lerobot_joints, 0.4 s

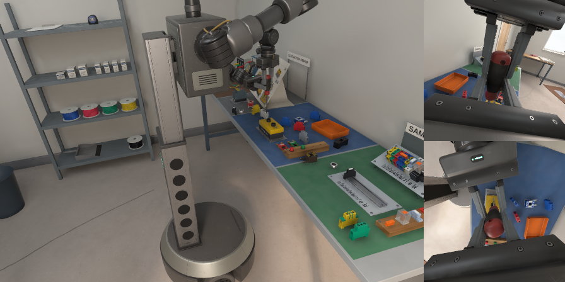R joints 110 -9 -106 105 -67 14 -86, 399 54 264, 0 0 -100, 94 34 0, 32. L joints 41 52 -89 127 11 -1 44, 398 56 234, 34 -94 -6, -94 -34 0, 32. Torso joints 823. Base. Camera -192 -1201 698, 19 86 -48, 96 -26 -8
{"right_j1.pos": 110.3, "right_j2.pos": -9.2, "right_j3.pos": -105.7, "right_j4.pos": 104.9, "right_j5.pos": -66.6, "right_j6.pos": 14.4, "right_j7.pos": -85.8, "right_grip.pos": 29, "left_j1.pos": 41.1, "left_j2.pos": 52.2, "left_j3.pos": -88.6, "left_j4.pos": 127.0, "left_j5.pos": 11.3, "left_j6.pos": -0.6, "left_j7.pos": 44.0, "left_grip.pos": 29, "t1.pos": 822.9, "forward.pos": 0.0, "left.pos": 0.0, "turn_left.pos": 0.0}

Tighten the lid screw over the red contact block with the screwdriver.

{"right_j1.pos": 110.3, "right_j2.pos": -9.2, "right_j3.pos": -105.7, "right_j4.pos": 104.8, "right_j5.pos": -66.6, "right_j6.pos": 14.3, "right_j7.pos": -85.8, "right_grip.pos": 0, "left_j1.pos": 41.0, "left_j2.pos": 52.2, "left_j3.pos": -88.6, "left_j4.pos": 127.1, "left_j5.pos": 11.4, "left_j6.pos": -0.6, "left_j7.pos": 43.9, "left_grip.pos": 49, "t1.pos": 822.9, "forward.pos": 0.0, "left.pos": 0.0, "turn_left.pos": 0.0}
